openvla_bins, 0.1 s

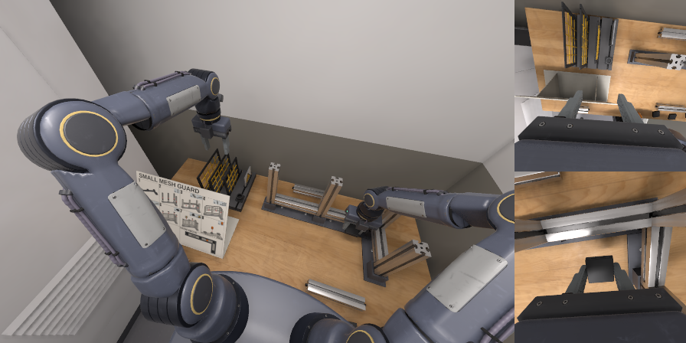R 384 230 745, 1 66 75, 93 27 -24, 47. L -143 -82 654, 0 66 75, 95 22 -20, 65. Base. Camera 839, 0 -66 -75

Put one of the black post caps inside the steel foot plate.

113 134 130 128 126 125 87 128 128 128 128 128 128 150 128 128 128
